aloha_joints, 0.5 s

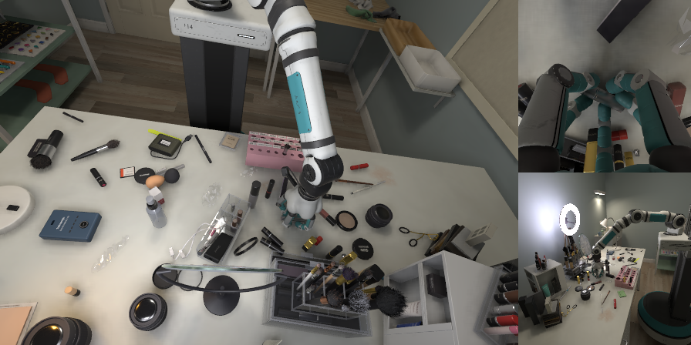R joints -31 73 59 1 47 -38, 643 347 14, 0 1 -100, 37 93 1, 29, tips 0 -23 145, 16 -5 142, 16 14 144, -14 18 145, -23 -6 145. Torso joints 720. Base. Camera 974 160 661, -60 9 -80, -4 99 14
[-0.533, 1.283, 1.024, 0.009, 0.828, -0.667, 0.18, 0.000, -0.023, 0.145, 0.016, -0.005, 0.142, 0.016, 0.014, 0.144, -0.014, 0.018, 0.145, -0.023, -0.006, 0.145, 0.720, 0.000, 0.000, 0.000]

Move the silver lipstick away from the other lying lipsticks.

[-0.533, 1.283, 1.024, 0.009, 0.829, -0.667, 0.33, 0.000, -0.034, 0.147, 0.032, -0.010, 0.147, 0.019, 0.027, 0.147, -0.020, 0.028, 0.147, -0.033, -0.011, 0.147, 0.720, 0.000, 0.000, 0.000]
